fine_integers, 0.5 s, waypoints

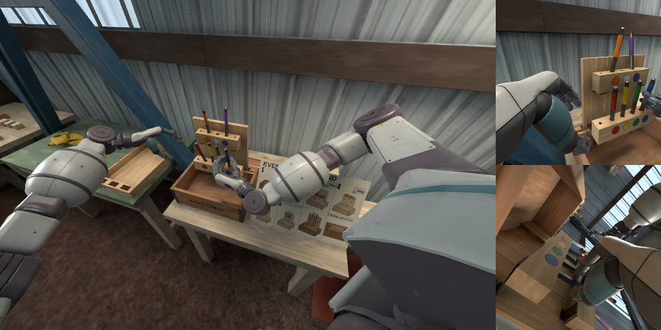R 627 -255 243, 86 -49 15, 50 86 -5, 9, tips 22 42 154, 30 72 155, 5 72 155. L 810 -78 259, -30 -56 -77, -53 77 -36, 69, tips 21 -13 153, 30 -102 154, 6 -103 154. Base. Head -32 44. Camera 122 -44 735, 61 -38 -69, -53 -85 0
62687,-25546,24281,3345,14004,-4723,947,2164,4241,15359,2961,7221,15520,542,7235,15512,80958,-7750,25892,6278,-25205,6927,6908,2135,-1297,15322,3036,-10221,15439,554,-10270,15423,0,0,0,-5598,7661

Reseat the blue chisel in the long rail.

63154,-25942,27507,3832,14830,-4346,0,2282,5393,14960,2975,6408,15166,600,6874,15298,80954,-7738,25884,6278,-25207,6927,6921,2122,-1270,15322,3033,-10235,15440,559,-10332,15426,0,2,-2,-5596,7661
